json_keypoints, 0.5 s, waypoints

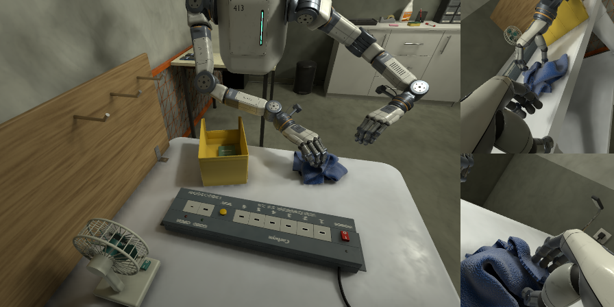R 338 278 766, 30 42 -86, 54 67 51, 39, tips 15 21 124, 21 74 125, 4 75 125, -12 73 121, -28 75 109. L 194 452 781, 26 -23 -94, -59 73 -34, 42, tips 15 -18 125, 21 -75 125, 4 -76 126, -13 -75 122, -28 -78 110. Camera 959 167 1259, -75 -22 -62, -25 97 -3
{"right": {"points": [301.6, 228.2, 868.8, 321.7, 258.8, 750.8, 353.4, 297.9, 780.9], "thumb": [15.2, 20.8, 124.3], "index": [21.3, 74.1, 124.9], "middle": [4.0, 74.8, 125.3], "ring": [-12.3, 72.7, 121.4], "little": [-27.8, 74.9, 109.5]}, "left": {"points": [163.6, 478.8, 893.6, 175.8, 474.4, 770.3, 212.8, 428.7, 791.4], "thumb": [14.7, -18.3, 124.8], "index": [21.1, -75.4, 125.0], "middle": [4.4, -76.0, 125.6], "ring": [-12.7, -75.4, 122.1], "little": [-27.5, -77.5, 109.6]}}

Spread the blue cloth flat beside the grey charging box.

{"right": {"points": [311.7, 244.8, 881.3, 334.1, 278.1, 767.7, 345.7, 292.2, 775.9], "thumb": [18.7, 59.1, 112.0], "index": [20.6, 50.2, 119.6], "middle": [4.0, 59.0, 121.8], "ring": [-12.3, 63.4, 121.4], "little": [-27.9, 65.3, 109.5]}, "left": {"points": [164.3, 479.2, 892.7, 176.3, 474.7, 769.4, 213.0, 429.3, 790.2], "thumb": [14.0, -17.3, 123.9], "index": [21.0, -75.5, 126.0], "middle": [3.5, -76.0, 125.6], "little": [-27.2, -77.1, 109.7]}}
